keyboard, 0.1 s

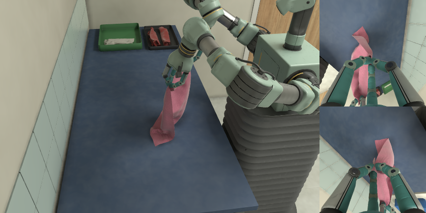R 112 577 1089, -35 93 14, 35 27 -90, 2, tips 0 -4 148, 7 9 149, -9 8 147. L 36 576 904, -36 92 15, -88 -28 -39, 2, tips 0 1 146, 7 -7 146, -12 -11 147. Base. Camera 874, 0 61 80, 100 0 0

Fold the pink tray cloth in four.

R> d9 f8 s3 l1 z21 L> d8 f8 s3 l1 z14
